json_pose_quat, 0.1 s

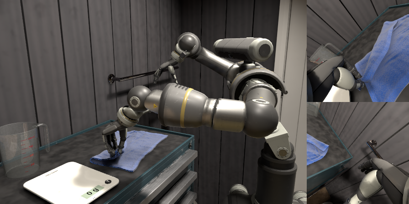R 542 16 1161, 0 0 -100, 100 0 0, 81, tips 13 -10 103, 18 89 104, 3 90 105, -11 90 102, -24 88 86. L 607 479 1020, 0 0 -100, -98 22 0, 0, tips 11 -30 106, 14 -45 106, 2 -42 106, -10 -39 102, -23 -40 92. Camera 308 1177 1353, 24 -94 -23, -97 -24 -2
{"right": {"position": [0.542, 0.016, 1.161], "rotation": [0.000, -0.707, -0.707, 0.000], "gripper": 0.081, "thumb": [0.013, -0.010, 0.103], "index": [0.018, 0.089, 0.104], "middle": [0.003, 0.090, 0.105], "ring": [-0.011, 0.090, 0.102], "little": [-0.024, 0.088, 0.086]}, "left": {"position": [0.607, 0.479, 1.020], "rotation": [0.002, -0.624, 0.781, 0.001], "gripper": 0.000, "thumb": [0.011, -0.030, 0.106], "index": [0.014, -0.045, 0.106], "middle": [0.002, -0.042, 0.106], "ring": [-0.010, -0.039, 0.102], "little": [-0.023, -0.040, 0.092]}}

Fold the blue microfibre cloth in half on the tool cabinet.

{"right": {"position": [0.543, 0.016, 1.161]}, "left": {"position": [0.588, 0.485, 0.996], "rotation": [-0.003, -0.627, 0.779, 0.000], "thumb": [0.014, -0.051, 0.098], "index": [0.016, -0.031, 0.101], "middle": [0.003, -0.037, 0.103], "little": [-0.023, -0.041, 0.092]}}
